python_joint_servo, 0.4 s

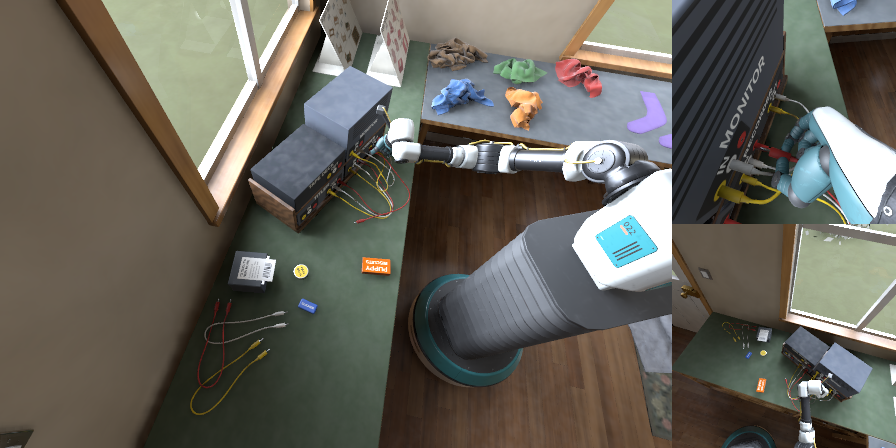R joints 20 43 81 15 -96 144, 452 -612 144, 57 -11 -82, -70 -58 -41, 1, tips 18 34 106, 19 56 108, 7 45 63, -10 42 56, -22 41 51. Torso joints 366. Base. Camera 786 149 1054, -13 -46 -88, -98 20 3
arm.servo_j([0.349, 0.747, 1.411, 0.264, -1.678, 2.508])
arm.gripper.move(0.001)
arm.move_thumb(0.018, 0.034, 0.106)
arm.move_index(0.019, 0.056, 0.108)
arm.move_middle(0.007, 0.045, 0.063)
arm.move_ring(-0.010, 0.042, 0.056)
arm.move_little(-0.022, 0.041, 0.051)
torso.move(0.366)
base.move(0.000, 0.000, 0.000)

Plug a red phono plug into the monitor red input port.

arm.servo_j([0.388, 0.737, 1.355, 0.246, -1.657, 2.477])
arm.gripper.move(0.000)
arm.move_thumb(0.018, 0.038, 0.104)
arm.move_index(0.020, 0.050, 0.105)
arm.move_little(-0.021, 0.041, 0.051)
